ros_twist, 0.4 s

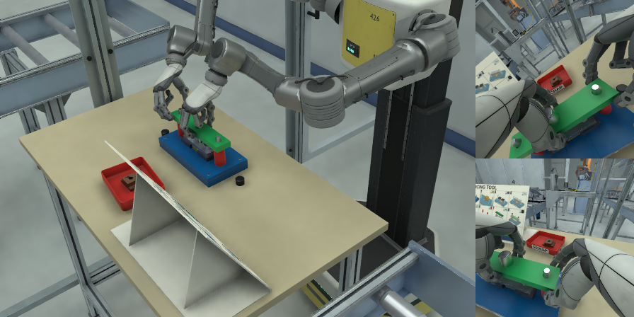R 668 -210 106, -6 53 -85, 99 11 0, 47, tips 13 19 134, 26 83 135, 7 83 135, -12 47 60. L 657 -95 105, -1 -1 -100, -99 -13 1, 47, tips 13 -18 134, 26 -81 135, 7 -81 136, -11 -47 60. Base. Camera 1211 1151 986, -38 -71 -59, -86 51 -5

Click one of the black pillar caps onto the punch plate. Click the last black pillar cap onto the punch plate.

right_twist: {linear: {x: 0.010, y: -0.068, z: -0.001}, angular: {x: 0.00, y: 0.00, z: 0.00}}
right_gripper: {position: 0.054}
right_thumb: {thumb_x: -0.003, thumb_y: -0.008, thumb_z: 0.000}
right_index: {index_x: -0.001, index_y: 0.009, index_z: 0.000}
right_middle: {middle_x: -0.001, middle_y: 0.005, middle_z: 0.000}
right_ring: {ring_x: -0.001, ring_y: -0.003, ring_z: 0.012}
left_twist: {linear: {x: 0.002, y: 0.000, z: 0.044}, angular: {x: 0.00, y: 0.00, z: 0.00}}
left_gripper: {position: 0.054}
left_thumb: {thumb_x: -0.001, thumb_y: 0.005, thumb_z: 0.000}
left_index: {index_x: -0.002, index_y: -0.010, index_z: 0.000}
left_middle: {middle_x: 0.001, middle_y: -0.010, middle_z: 0.000}
left_ring: {ring_x: 0.000, ring_y: 0.004, ring_z: 0.020}
cmd_vel: {linear: {x: 0.000, y: 0.000}, angular: {z: 0.000}}
